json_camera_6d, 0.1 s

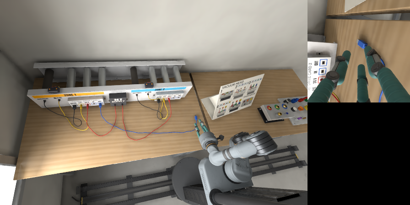R 326 153 1058, -7 -50 86, 78 51 37, 34. Base. Camera 1004, 16 -45 -88
{"arm": {"position": [0.326, 0.153, 1.058], "rotation": [0.626, -0.695, -0.353, 0.776, 0.514, 0.365], "gripper": 0.034}, "base": [0.000, 0.000, 0.000]}

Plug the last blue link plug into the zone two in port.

{"arm": {"position": [0.327, 0.148, 1.064], "rotation": [0.626, -0.696, -0.352, 0.777, 0.515, 0.363], "gripper": 0.029}, "base": [0.000, 0.000, 0.000]}
